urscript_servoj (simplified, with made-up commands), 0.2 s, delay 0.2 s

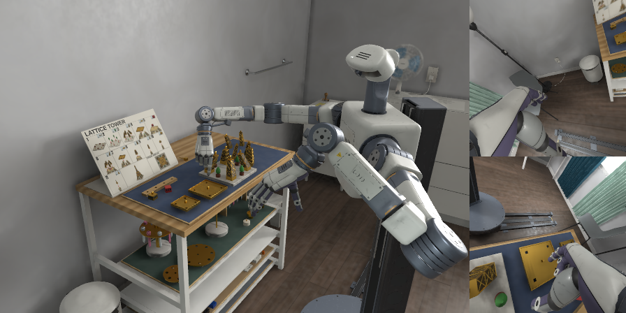R joints 77 44 -73 64 104 -86 -76, 614 -297 108, 2 -18 -98, -7 98 -18, 53, tips 15 0 125, 15 93 126, 7 43 74, -10 40 66, -22 39 59. L joints 20 81 16 131 82 -94 39, 406 363 299, 0 0 -100, -100 0 0, 96, tips 15 12 123, 21 -106 124, 4 -106 125, -13 -107 122, -28 -104 102. Torso joints 657. Base. Camera 530 1212 806, -2 -92 -40, -100 1 1
right: servoj([1.3411, 0.7666, -1.2654, 1.1239, 1.8069, -1.5014, -1.3190])
right: rq_move(113)
right: set_thumb([0.015, 0.000, 0.125])
right: set_index([0.015, 0.093, 0.126])
right: set_middle([0.007, 0.043, 0.074])
right: set_ring([-0.010, 0.040, 0.066])
right: set_little([-0.022, 0.039, 0.059])
left: servoj([0.3445, 1.4187, 0.2707, 2.2916, 1.4394, -1.6410, 0.6734])
left: rq_move(0)
left: set_thumb([0.015, 0.012, 0.123])
left: set_index([0.021, -0.106, 0.124])
left: set_middle([0.004, -0.106, 0.125])
left: set_ring([-0.013, -0.107, 0.122])
left: set_little([-0.028, -0.104, 0.102])
set_torso([0.657])
set_base([0.000, 0.000, 0.0000])

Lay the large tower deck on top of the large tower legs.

right: servoj([1.2981, 0.7635, -1.2593, 1.2278, 1.7414, -1.3047, -0.9466])
right: rq_move(115)
right: set_little([-0.021, 0.039, 0.059])
left: servoj([0.3458, 1.4199, 0.2702, 2.2917, 1.4406, -1.6408, 0.6738])
set_base([0.000, 0.000, 0.0001])
